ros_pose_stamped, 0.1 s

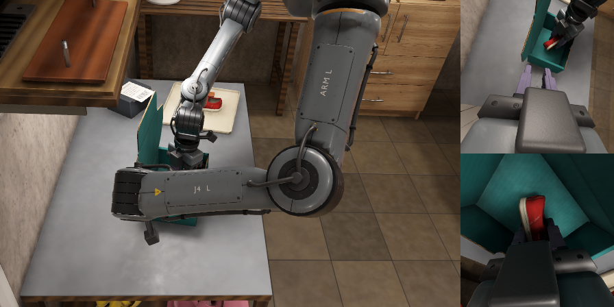R 283 -23 37, 10 9 -99, 67 -74 0, 41. L 368 186 212, -1 -72 -70, -100 0 2, 26. Base. Camera 314 908 964, -13 -74 -66, -99 11 8
right_pose: {position: {x: 0.2825, y: -0.0225, z: 0.0374}, orientation: {x: -0.930, y: -0.360, z: -0.064, w: 0.026}}
right_gripper: {position: 0.0410}
left_pose: {position: {x: 0.3682, y: 0.1861, z: 0.2124}, orientation: {x: 0.655, y: -0.647, z: 0.268, w: 0.282}}
left_gripper: {position: 0.0257}
base: {forward: 0.0000, left: 0.0000, turn_left: 0.000}

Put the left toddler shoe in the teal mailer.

right_pose: {position: {x: 0.2805, y: 0.0014, z: 0.0384}, orientation: {x: -0.880, y: -0.471, z: -0.060, w: 0.034}}
right_gripper: {position: 0.0268}
left_pose: {position: {x: 0.3687, y: 0.1866, z: 0.2126}, orientation: {x: 0.655, y: -0.647, z: 0.268, w: 0.282}}
base: {forward: -0.0001, left: 0.0000, turn_left: 0.000}
